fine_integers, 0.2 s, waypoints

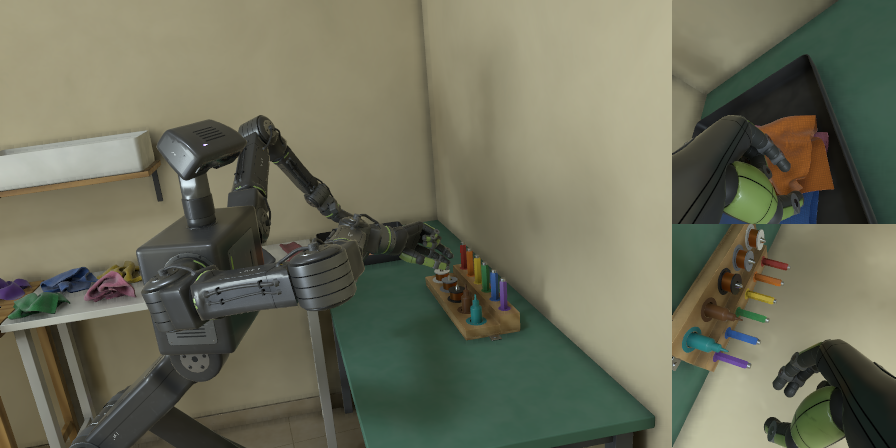R 526 65 207, 88 -13 -46, 15 99 2, 29, tips 14 25 124, 23 69 126, 6 69 125, -10 41 66, -21 39 60. L 243 651 49, 0 0 -100, -87 -49 0, 12, tips 15 -27 125, 15 -65 126, 7 -44 75, -10 -40 66, -22 -39 59. Base. Camera 521 -1097 663, -18 94 -29, 98 15 -12
52628,6518,20692,1681,20396,-745,2893,1443,2484,12412,2349,6857,12557,600,6898,12540,-992,4051,6606,-2143,3915,5959,24264,65106,4887,27094,-15839,-52,1238,1519,-2713,12466,1514,-6549,12562,650,-4352,7457,-974,-3998,6637,-2158,-3933,5933,0,0,0

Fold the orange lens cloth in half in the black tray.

52618,6522,20697,1682,20401,-745,2890,1454,2553,12432,2347,6862,12555,598,6972,12554,-998,4052,6613,-2119,3917,5966,24230,65225,4558,27104,-15838,-49,1236,1454,-2734,12485,1490,-6597,12567,659,-4349,7482,-975,-4002,6652,-2130,-3937,5970,-7,14,2
